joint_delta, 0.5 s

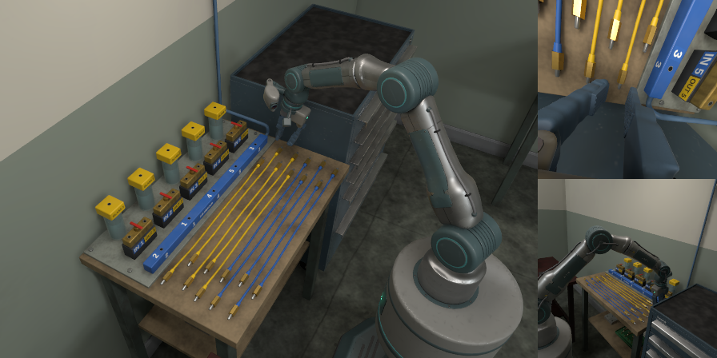R joints 24 36 84 6 47 64, 649 -256 61, 23 -2 -97, 97 -3 23, 30. Torso joints 27. Base. Camera 175 866 1051, 30 -65 -70, -90 -44 3

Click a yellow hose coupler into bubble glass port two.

R478525537500436516490 B500500500
